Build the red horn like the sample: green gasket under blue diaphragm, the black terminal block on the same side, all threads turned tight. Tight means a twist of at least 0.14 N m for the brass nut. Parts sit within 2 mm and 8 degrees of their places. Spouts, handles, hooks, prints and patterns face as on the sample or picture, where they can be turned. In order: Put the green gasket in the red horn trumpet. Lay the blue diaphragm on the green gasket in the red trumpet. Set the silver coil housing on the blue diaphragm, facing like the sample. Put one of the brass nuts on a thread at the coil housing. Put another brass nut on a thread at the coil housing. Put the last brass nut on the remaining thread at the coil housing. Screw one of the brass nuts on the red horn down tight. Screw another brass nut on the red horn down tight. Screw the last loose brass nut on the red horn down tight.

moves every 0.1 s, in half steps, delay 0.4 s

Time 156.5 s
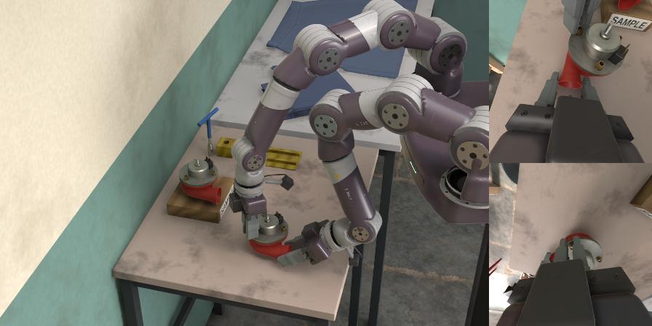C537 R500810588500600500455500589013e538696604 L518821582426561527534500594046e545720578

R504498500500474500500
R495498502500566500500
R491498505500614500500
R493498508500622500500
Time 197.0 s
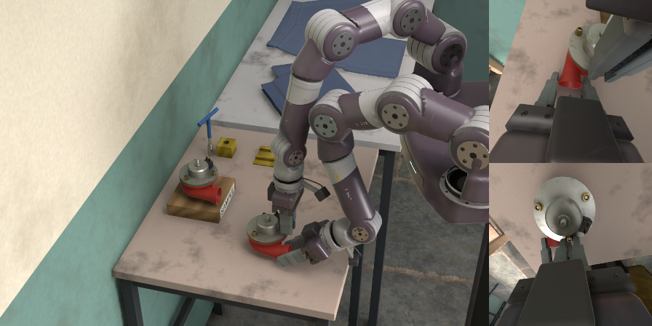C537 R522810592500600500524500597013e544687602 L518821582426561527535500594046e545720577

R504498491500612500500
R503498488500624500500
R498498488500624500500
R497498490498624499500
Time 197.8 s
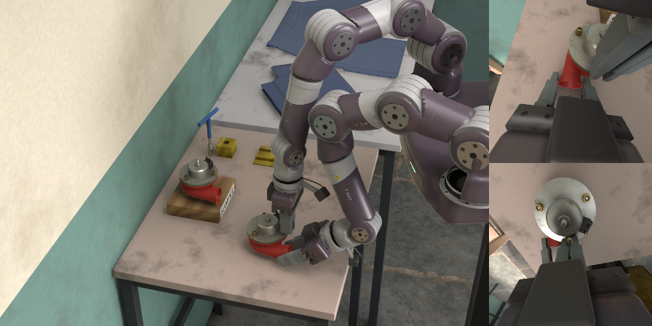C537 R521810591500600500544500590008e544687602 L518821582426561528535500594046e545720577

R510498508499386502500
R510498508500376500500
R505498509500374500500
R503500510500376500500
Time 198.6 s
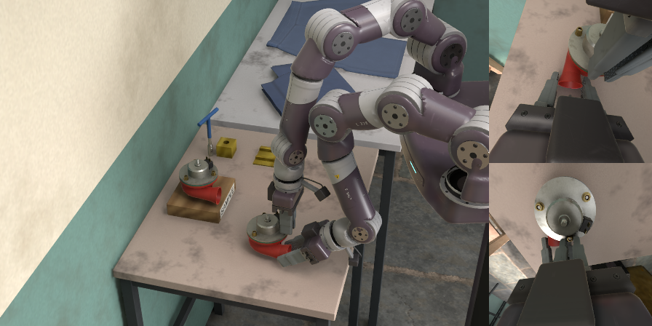C537 R522810592500600500524500597013e544687602 L518821582426561527535500594046e545720577

R503498499
hold
R503498499500510500487
R502500494500550500500
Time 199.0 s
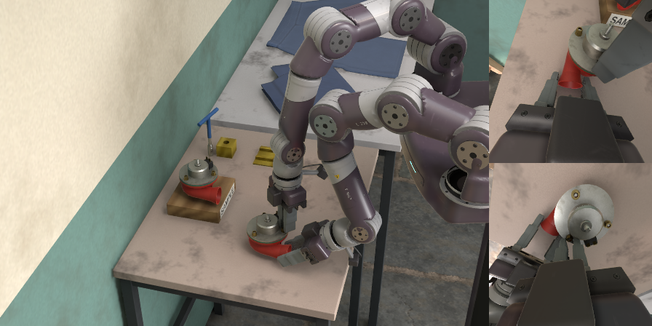C537 R521810594500600499450501587013e544687604 L518821582426561527535500594046e545720577

R504500491500594500500
R503500488500618500500
R501500487498624499500
R498500488498624499500
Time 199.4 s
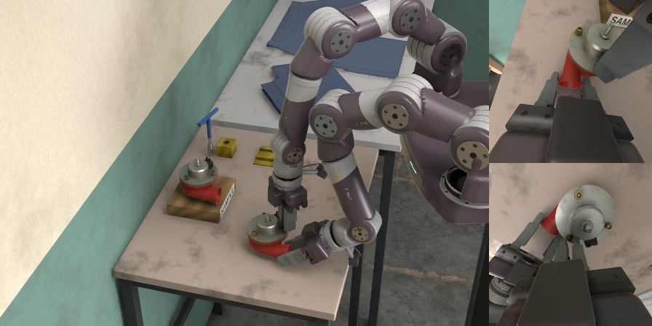C537 R521810594500600500450500587009e544687604 L518821582426561527535500594046e545720577

R496500490497620501500
R503498503500460500500 L502498501500500500500
hold
hold
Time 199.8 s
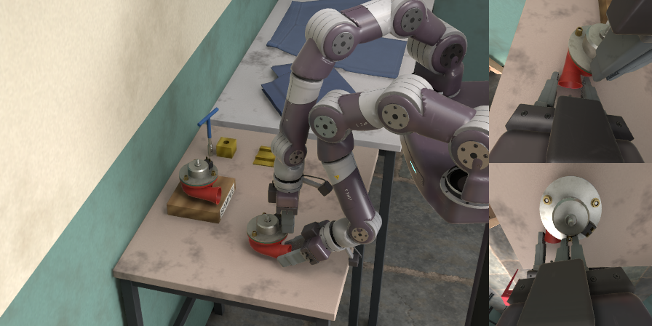C537 R522810592500600500523500597009e544687602 L518821582426561528535500594046e545720577

hold
hold
R503498497500514500500
R503500497500524500500
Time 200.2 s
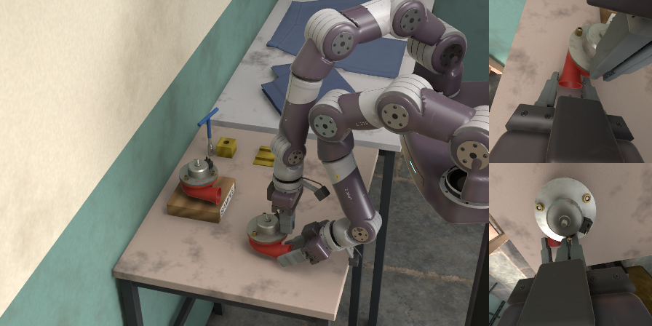C537 R522810592500600500529500596008e544687602 L518821582426561527535500594046e545720577

R503500497500520500500
hold
hold
R503500497500502500500
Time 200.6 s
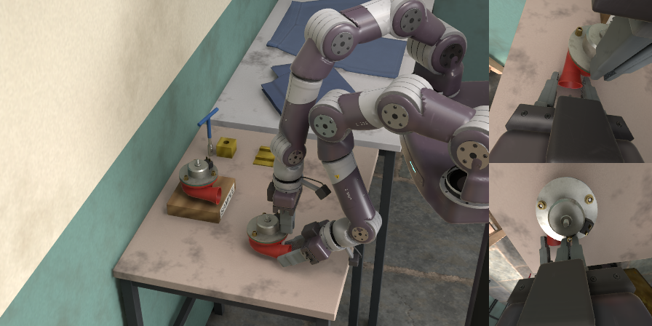C537 R522810592500600500530500595008e544687602 L518821582426561528535500594046e545720577

hold
hold
R503500497500514500500
R503500497500526500500
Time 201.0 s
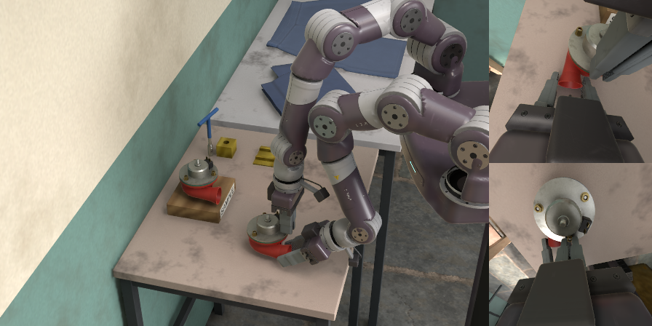C537 R522810591500600500538500593008e544687602 L518821582426561528536500593046e545720577

R503500497500522500500
hold
hold
R502498501500500500500
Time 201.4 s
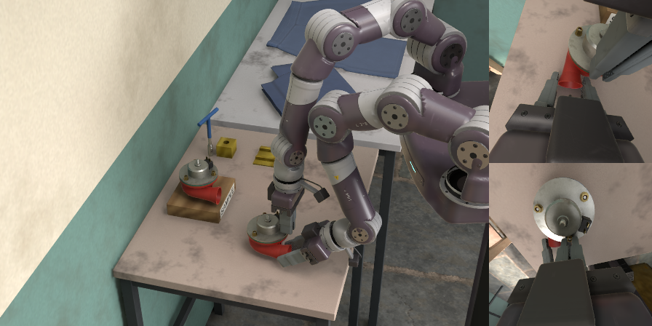C537 R522810591500600501541500591008e544687602 L518821582426561528536500593046e545720577

hold
hold
hold
R503498499500500500510
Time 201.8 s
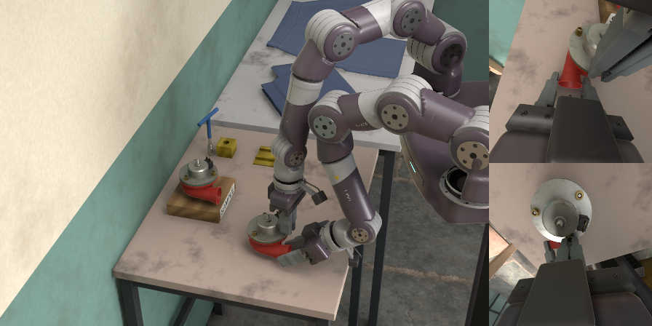C537 R522810591500600501548500587008e544687602 L518821582426561528536500593046e545720577

R503498499500500500509
hold
hold
L500498500500500500524
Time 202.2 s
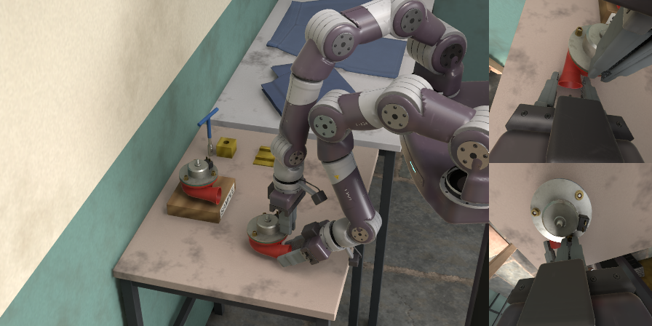C537 R522810591500600501548500588008e544687602 L518821582426561528535500594046e545720577

hold
hold
hold
hold
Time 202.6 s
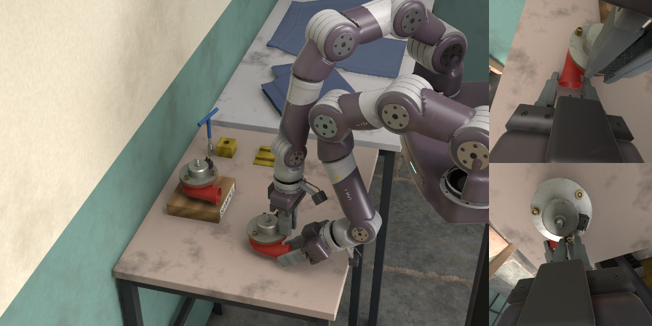C537 R522810591500600501548499588017e544687602 L518821582426561528535500594046e545720577

R503486499500502500500
R503470499
R501444509499502504500 L512492496499500497500
R495422522497500507533 L525486493498498495500
R487416553493500517500 L545470486495498485500
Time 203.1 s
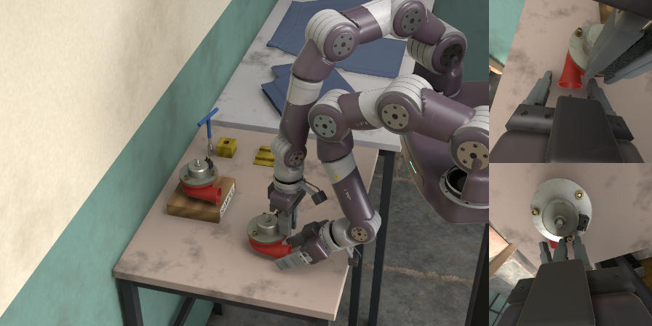C537 R522810591500600501548499588017e544687602 L518821582426561528535500594070e545720577

R479428584491500529500 L562456475492498477500
R476440598493500534500e539448580 L555444455487496469500e501454503
R475448594497502533500e530476549 L539440436483496463500e476386447
R479458578500502528500e545478559 L524438424482498458500e485418446
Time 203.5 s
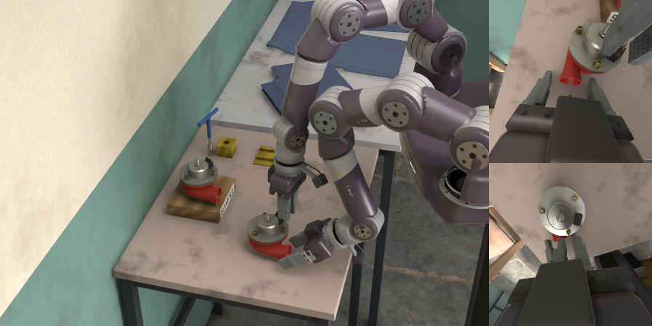C537 R521797594496600499549503587035e547677605 L521819581428564527535500594070e545718578

R483466558503500520500e530492534 L516436418487500458500e484364390
R491482537502500512500 L514446428490502461500
R497490518502500505500 L508458447493502474500
L506476470495500485500
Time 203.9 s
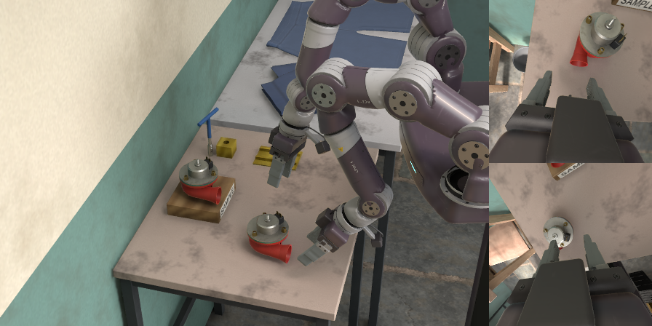C537 R516785612474596494547518586050e554665619 L531808571443580518533502594070e543701575

L503490488499500493500
hold
hold
hold
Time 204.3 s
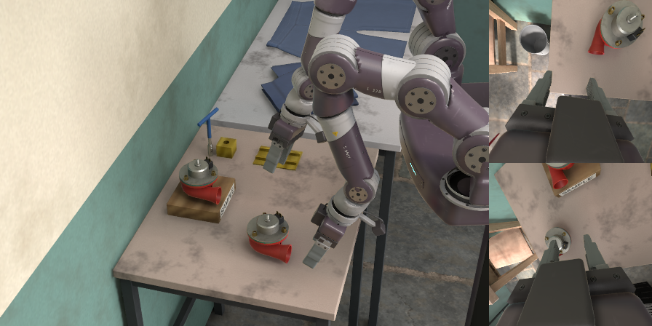C537 R514782618466594495545521587050e559663625 L534798558463592513534500594070e541678556

hold
hold
hold
hold
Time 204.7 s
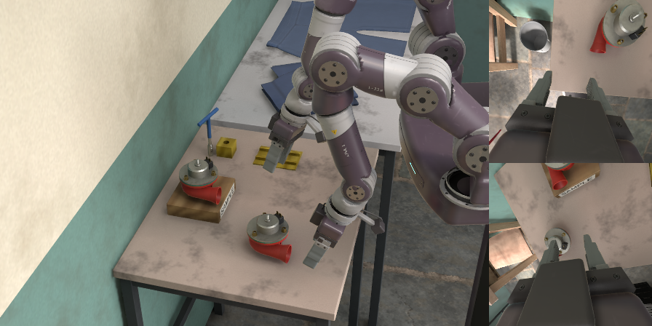C537 R514782619467594495546521587050e559663625 L534798558465593513534500594070e542676554

hold
hold
hold
hold
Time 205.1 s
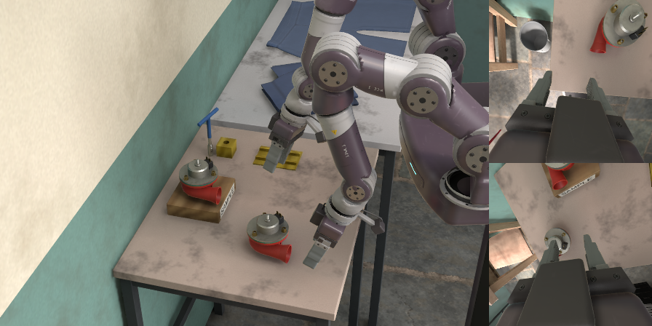C537 R514782619467594495546521587050e559663625 L534798558465593513534500594070e542676554

hold
hold
hold
hold
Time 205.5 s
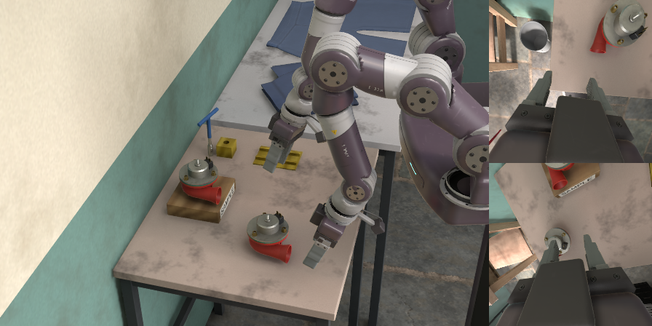C537 R514782619467594495546521587050e559663625 L534798558465593513534500594070e542676554

done
